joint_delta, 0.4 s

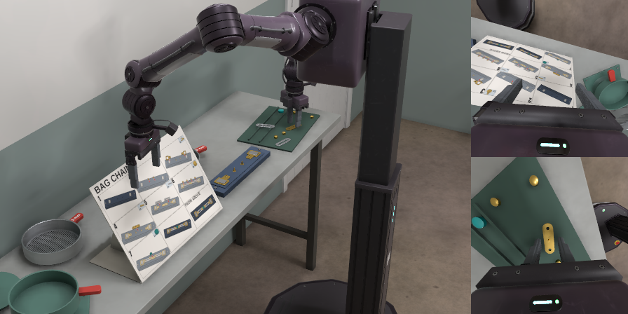R joints 17 71 -66 85 -41 -15 33, 300 -438 33, 0 0 -100, -86 50 0, 34. L joints -44 119 12 97 -52 17 117, 434 462 288, 0 0 -100, 0 100 0, 110. Torso joints 915. Base. Camera -409 1855 1259, 33 -80 -50, -93 -38 -2

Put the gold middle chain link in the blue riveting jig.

R500480494472511503488500 B500500500
